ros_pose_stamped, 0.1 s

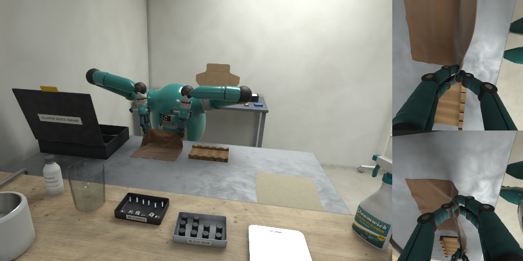R 371 -99 97, 10 14 -99, -99 0 -10, 0, tips 0 -7 147, 12 5 148, -12 6 147. L 374 114 97, 11 -10 -99, -99 0 -11, 0, tips 0 7 147, 12 -3 148, -12 -4 148. Base. Camera 1670 389 621, -92 -14 -36, -16 99 3
right_pose: {position: {x: 0.3708, y: -0.0990, z: 0.0972}, orientation: {x: -0.706, y: 0.703, z: 0.013, w: 0.084}}
right_gripper: {position: 0.0000}
right_thumb: {thumb_x: 0.0000, thumb_y: -0.0072, thumb_z: 0.1465}
right_index: {index_x: 0.0115, index_y: 0.0047, index_z: 0.1484}
right_middle: {middle_x: -0.0115, middle_y: 0.0056, middle_z: 0.1474}
left_pose: {position: {x: 0.3738, y: 0.1138, z: 0.0970}, orientation: {x: -0.704, y: 0.706, z: -0.075, w: 0.003}}
left_gripper: {position: 0.0000}
left_thumb: {thumb_x: 0.0000, thumb_y: 0.0066, thumb_z: 0.1467}
left_index: {index_x: 0.0115, index_y: -0.0035, index_z: 0.1483}
left_middle: {middle_x: -0.0115, middle_y: -0.0039, middle_z: 0.1478}
base: {forward: 0.0000, left: 0.0000, turn_left: 0.000}

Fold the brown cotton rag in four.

right_pose: {position: {x: 0.3800, y: -0.1011, z: 0.1021}, orientation: {x: -0.704, y: 0.706, z: 0.048, w: 0.051}}
right_thumb: {thumb_x: 0.0000, thumb_y: 0.0030, thumb_z: 0.1422}
right_index: {index_x: 0.0115, index_y: -0.0042, index_z: 0.1445}
right_middle: {middle_x: -0.0115, middle_y: -0.0014, middle_z: 0.1443}
left_pose: {position: {x: 0.3829, y: 0.1116, z: 0.1010}, orientation: {x: -0.707, y: 0.705, z: -0.040, w: -0.034}}
left_thumb: {thumb_x: 0.0000, thumb_y: -0.0036, thumb_z: 0.1423}
left_index: {index_x: 0.0115, index_y: 0.0055, index_z: 0.1444}
left_middle: {middle_x: -0.0115, middle_y: 0.0044, middle_z: 0.1442}
base: {forward: 0.0000, left: 0.0001, turn_left: 0.000}
